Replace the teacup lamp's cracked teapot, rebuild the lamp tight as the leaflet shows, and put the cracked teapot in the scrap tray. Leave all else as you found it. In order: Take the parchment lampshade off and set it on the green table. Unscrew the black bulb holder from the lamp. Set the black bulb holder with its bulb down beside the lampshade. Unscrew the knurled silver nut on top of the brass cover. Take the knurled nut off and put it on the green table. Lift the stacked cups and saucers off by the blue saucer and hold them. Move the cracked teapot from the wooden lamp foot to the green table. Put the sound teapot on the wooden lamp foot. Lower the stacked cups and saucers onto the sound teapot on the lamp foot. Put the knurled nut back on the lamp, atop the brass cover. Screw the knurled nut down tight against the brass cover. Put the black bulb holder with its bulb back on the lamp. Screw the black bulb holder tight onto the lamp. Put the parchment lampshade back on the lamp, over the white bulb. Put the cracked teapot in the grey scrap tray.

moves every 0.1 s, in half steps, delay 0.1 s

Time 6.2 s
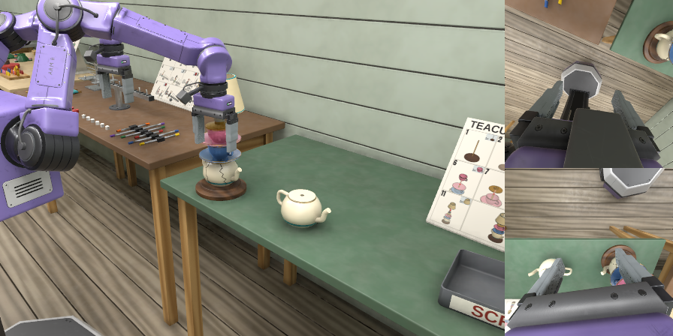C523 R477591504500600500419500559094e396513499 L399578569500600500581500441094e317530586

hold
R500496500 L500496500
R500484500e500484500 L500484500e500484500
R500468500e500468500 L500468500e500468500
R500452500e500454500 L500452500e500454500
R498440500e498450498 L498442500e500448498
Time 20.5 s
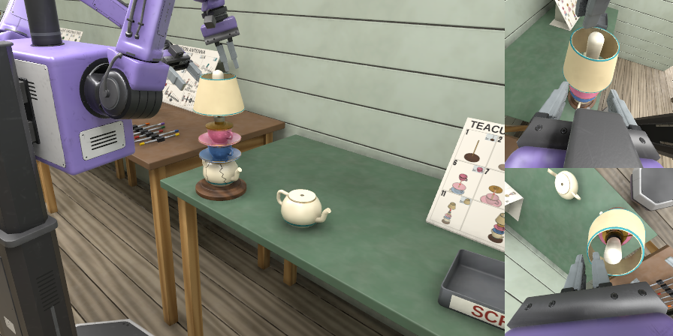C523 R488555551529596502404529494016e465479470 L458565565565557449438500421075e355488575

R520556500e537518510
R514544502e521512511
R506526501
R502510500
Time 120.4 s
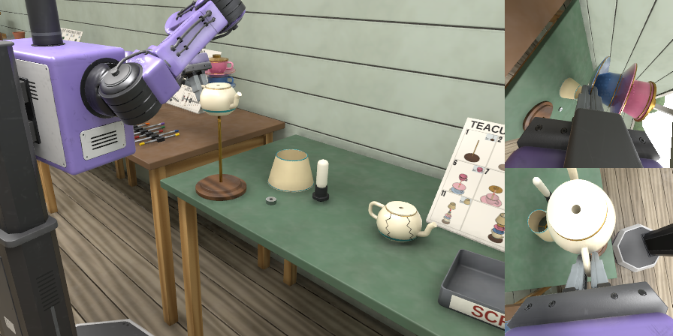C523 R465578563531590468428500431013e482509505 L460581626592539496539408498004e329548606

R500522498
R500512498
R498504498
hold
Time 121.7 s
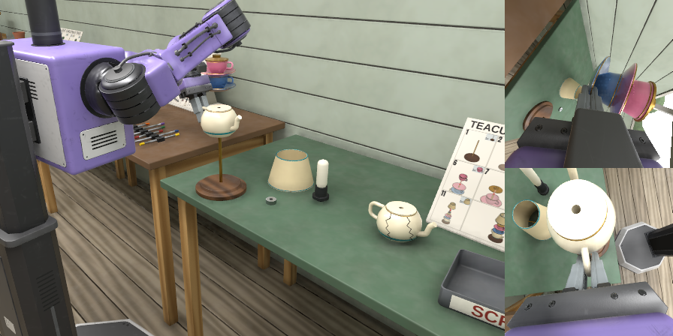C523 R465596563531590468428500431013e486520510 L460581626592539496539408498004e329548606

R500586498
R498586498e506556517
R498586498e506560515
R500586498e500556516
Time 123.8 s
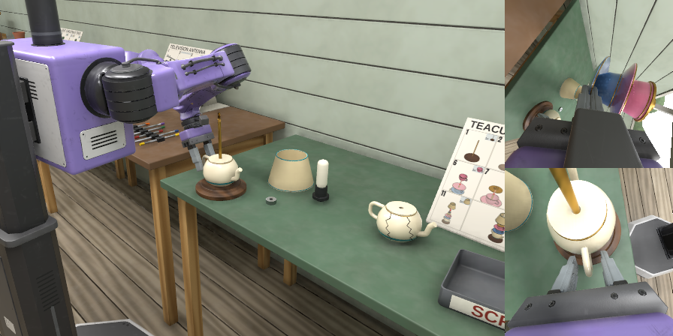C523 R465630563531590468428500431043e486542516 L460581626592539496539408498004e329548606

R522420505504500502500
R547412512505500505500
R574420521507500507500e537468458
R598432526509500509500e544486451 L501496494500502498500
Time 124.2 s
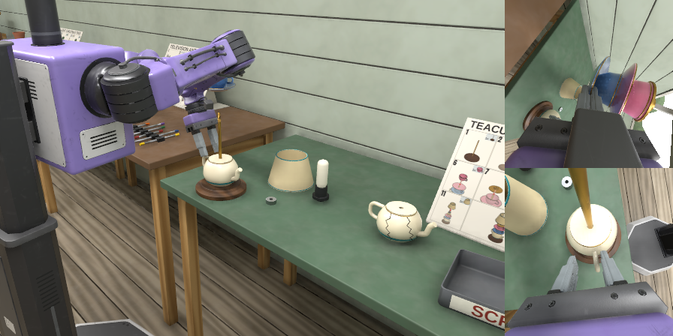C523 R472616565529591471428501430043e490533511 L460581626592539496539408498004e329548606

R612442523511502511500 L502494484500504498500
R616456506513502514500 L504494468500508498500
R613472477516500516500 L505490454500512498500
R601496445518500516500e569514391 L505490442500516498500
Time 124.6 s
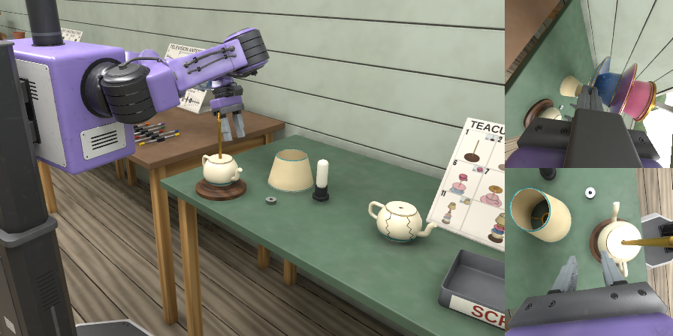C523 R493608566521595478428500431043e499532499 L461581621592540493539408496004e329548606

R584518419518500516500e570528371 L506488434500520498500
R566536403516500516500 L506490430500520498500
R553544393516500516500 L506490430498520498500
R545550393516500514500 L506490430498520498500
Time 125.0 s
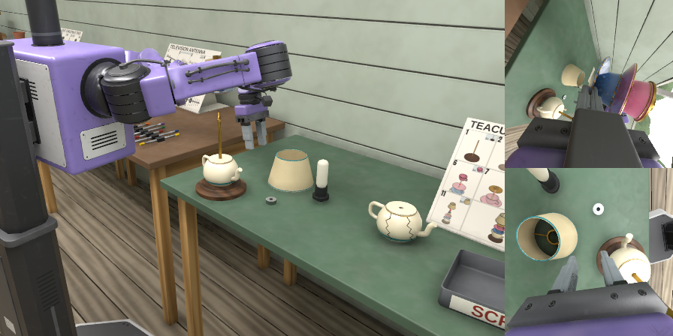C523 R506613550510599489428500431043e510537476 L462580609590540481539408491004e330549606

R541552392514500514500 L506490432498520498500
R538562400513502514500e507540376 L506490430500520498500
R532574413511502513500e500546399 L506490432500520496500
R523578438509500509500e496538435 L506492432498522496500
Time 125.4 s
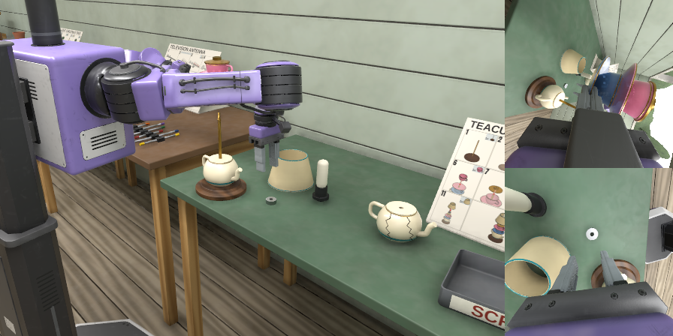C523 R513624532502600498427500431043e512545453 L463578597587540470537408486004e332550606

R512570467 L506492434498522498500
R503548488 L506490434498520498500
R500526498 L506490434500518498500
L504492432498516498500e518490502
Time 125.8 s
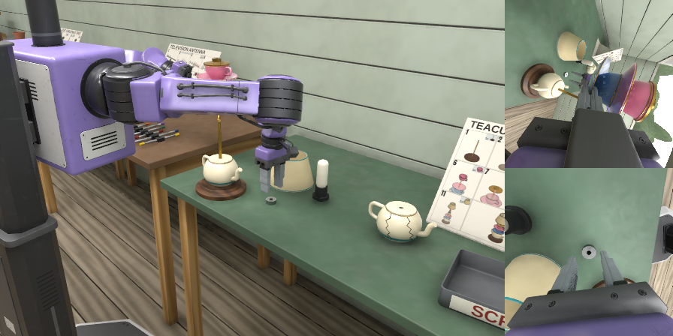C523 R515634528500600500428500431043e512548450 L465577585582540459535408482004e335551607

L506492432498514498500e518488502
L506492434498512498500e518490502
L506494434498510498500e520498500
L505494436498508498500e520498500
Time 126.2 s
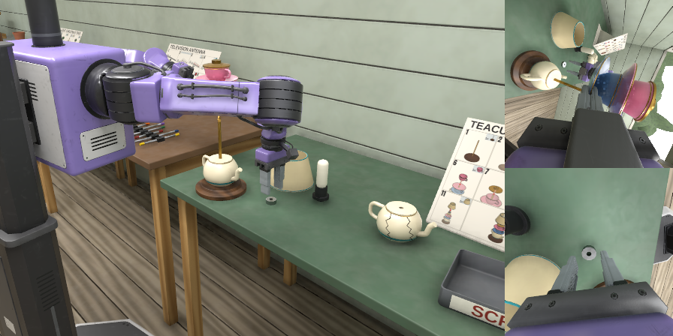C523 R515634528500600500428500431043e512548450 L466577572578540452534408479004e339549607

L505494436e520492500
L505498436e520488500
L505496440e522482499
L504496448e520480498
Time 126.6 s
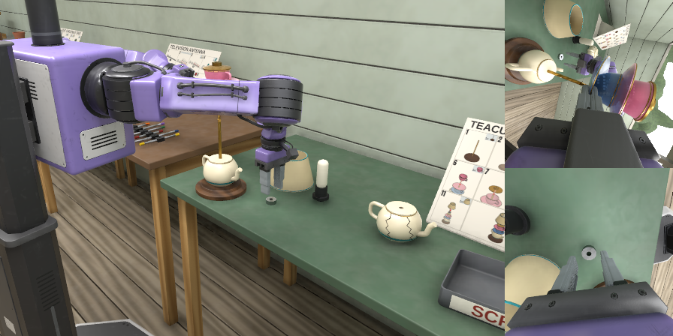C523 R515634528500600500428500431043e512548450 L467577562578540451534408479004e343546607

L503496460e518486498
L501496472e510492499
Le508500499
hold
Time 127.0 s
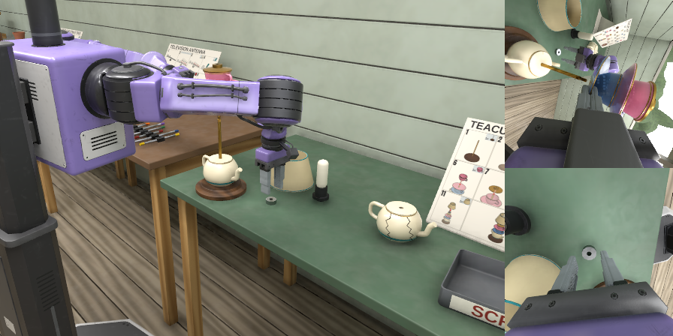C523 R515634528500600500428500431043e512548450 L468577556578540451533408479004e345543607

hold
hold
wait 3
L498494498
R498498502
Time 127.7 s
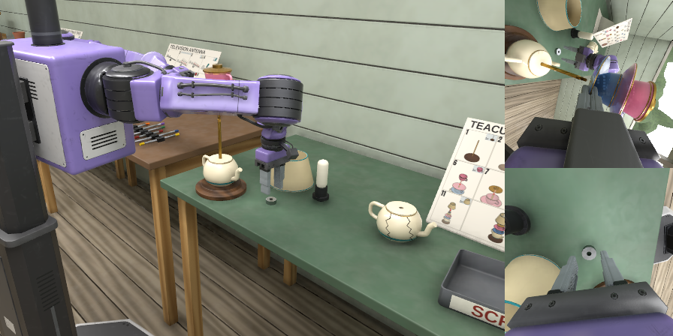C523 R515634528500600500428500431043e512548450 L468577556578540451533408479004e345543607

hold
hold
hold
R500510500 L498506500
R500520498 L498514502
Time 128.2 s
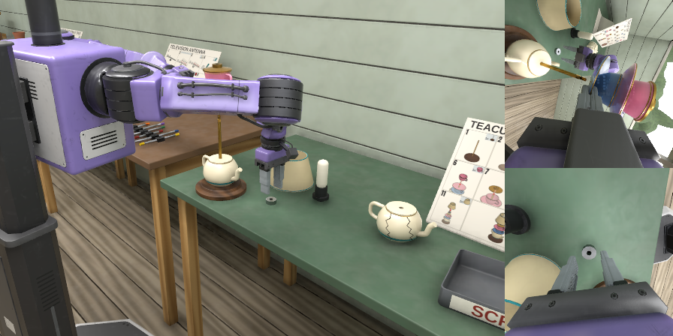C523 R515634529500600500428500431043e512548450 L468576556578540451533408479004e345543607

R500536498 L498524502500500500500
R500544500 L498526502
R498544500 L498526500
R500534500 L500520500
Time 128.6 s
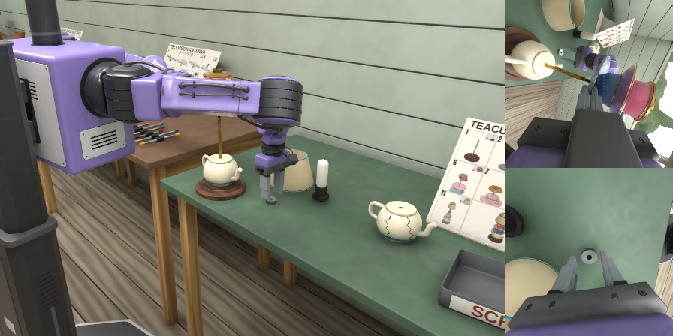C523 R515641528500600500428500431043e512550453 L467581556577541451534409478004e345545607

R498518500 L500510500
L498504498
hold
hold
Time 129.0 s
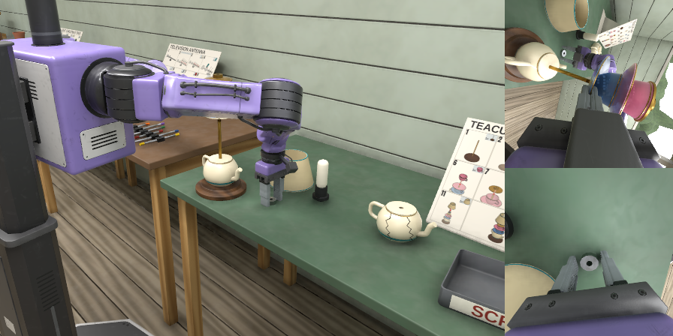C523 R515644528500600500428500431043e512550454 L467584557577541451534409478004e346546607

hold
R500500500500500500472 L500502500
L500510500
L500516500
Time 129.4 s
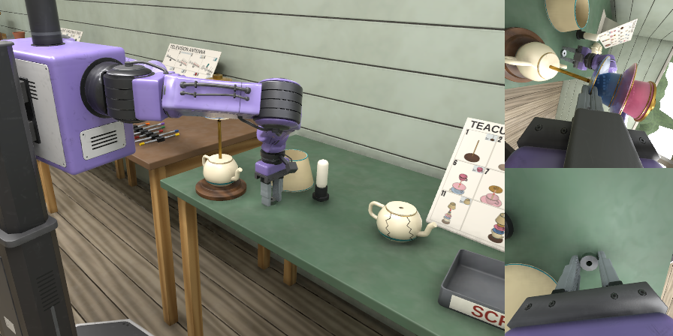C523 R515644528500600500428500431029e512550454 L467585557577541451534409478004e346547607

L500516500
hold
L498504500
hold
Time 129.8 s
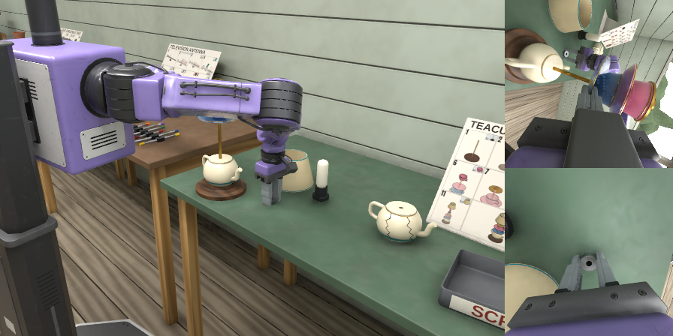C523 R515644528500600500428500431028e512550454 L468587557577541451534409478004e346549607

hold
hold
R500480500e499500490 L498506498
R500456500 L498516498
R500426500 L498528498
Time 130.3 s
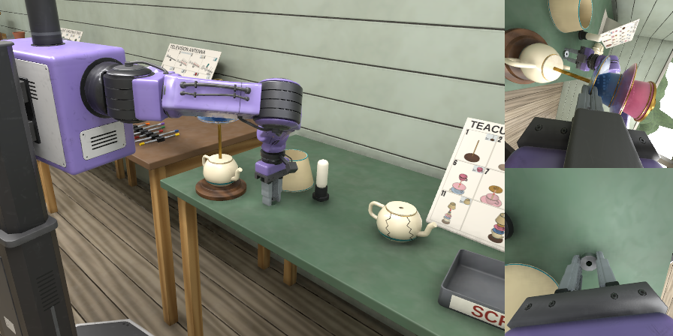C523 R515641529500600501428500431028e512550452 L467589556577540451534408478004e346550607

R498406500 L498536500
R498394500 L500532500
R498392498 L500524500
R500408498 L498512498
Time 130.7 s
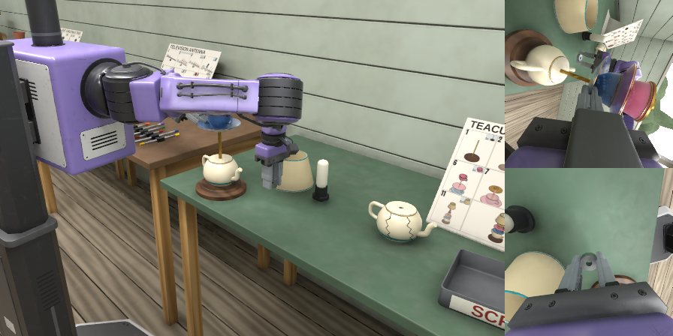C523 R515626529500600501428501431028e511545447 L468594557577540451534409478004e346554607

R500430500e497486488
R500460500e499494494
R498482500
L500496500
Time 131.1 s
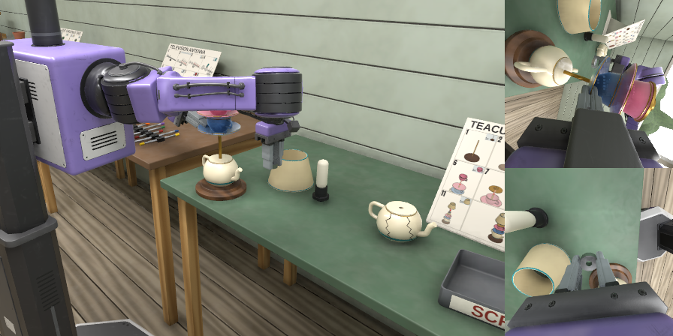C523 R515615528500600500428500431028e511543446 L467596556577541451534409478004e346554607

hold
hold
R500494500500484500500 L498508498
R500486500500468500500 L498520498
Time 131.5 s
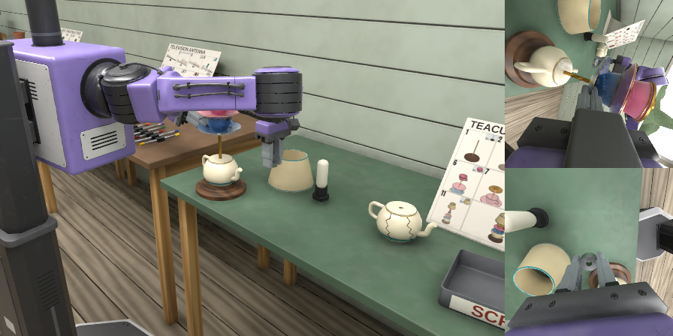C523 R515614528500600500428500431028e511543446 L468596557577541451534409478004e347555607

R500474500500458500500 L498532498
R498466500500456500500 L498538500
R498456500500456500500 L498542500
R498448500500454500500 L498544500
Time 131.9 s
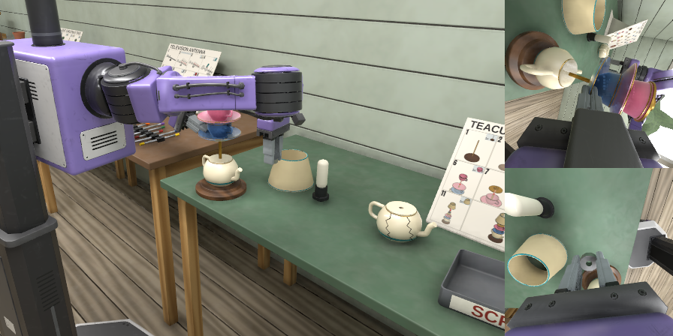C523 R515609528500600500451500413028e511541445 L467603556577541451534409478004e347560606

R500444500500454500500 L498544498
R500444498500454500500 L498544498
R500450498498456500500e500498500 L498544498
R500456500500456500500e500500500 L498542500
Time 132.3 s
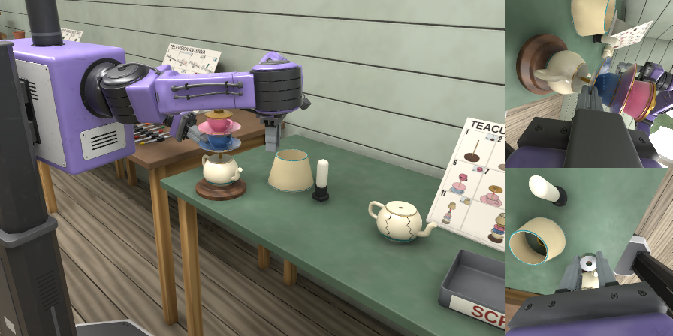C523 R515600528500600500474500403028e511540444 L467611556577540451534409478004e347567604

R498468500500456500500 L500532500
R498478500500458500500 L500524500
R498488500500470500500
L498504498
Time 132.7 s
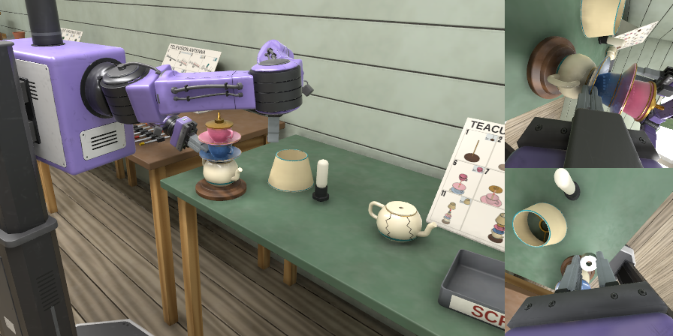C523 R515595528500600500501500400028e511539444 L468617556577540451534409478004e347571603

L498500500498500498500
hold
hold
hold
